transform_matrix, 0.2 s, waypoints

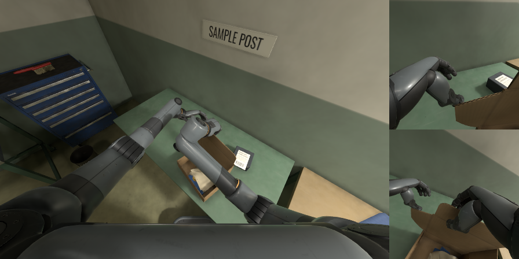R 520 -66 312, 23 3 -97, 60 -79 11, 28, tips 17 25 123, 25 68 124, 6 71 124, -14 68 121. L 654 -45 213, -27 -54 -80, -75 64 -18, 55, tips 16 -11 123, 27 -83 125, 6 -83 124, -16 -83 121. Base. Head 0 52. Camera 125 0 835, 61 0 -79, 0 -100 0
right matrix: 0.769 0.597 0.226 0.520 0.607 -0.794 0.033 -0.066 0.200 0.112 -0.973 0.312; gripper: 0.028; thumb: 0.017 0.025 0.123; index: 0.025 0.068 0.124; middle: 0.006 0.071 0.124; ring: -0.014 0.068 0.121
left matrix: -0.608 -0.746 -0.271 0.654 -0.549 0.642 -0.536 -0.045 0.573 -0.178 -0.800 0.213; gripper: 0.055; thumb: 0.016 -0.011 0.123; index: 0.027 -0.083 0.125; middle: 0.006 -0.083 0.124; ring: -0.016 -0.083 0.121
base: 0.000 0.000 0.000
head: 0.001 0.909

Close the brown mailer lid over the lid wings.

right matrix: 0.769 0.598 0.226 0.520 0.607 -0.794 0.033 -0.066 0.200 0.112 -0.973 0.312; gripper: 0.022; thumb: 0.017 0.028 0.124; index: 0.026 0.064 0.125; middle: 0.006 0.067 0.125; ring: -0.014 0.063 0.121
left matrix: -0.610 -0.745 -0.270 0.654 -0.549 0.643 -0.534 -0.045 0.572 -0.177 -0.801 0.213; index: 0.026 -0.083 0.125
